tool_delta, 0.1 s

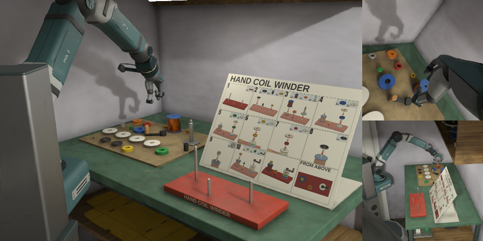R -110 370 1471, 0 100 -1, 40 1 92, 26, tips 16 18 107, 16 74 108, 6 44 74. Base. Camera 495, -1 29 96, 100 4 0

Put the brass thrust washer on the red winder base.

R496537532499500501495t500502500i500499500m500499500 B500500500
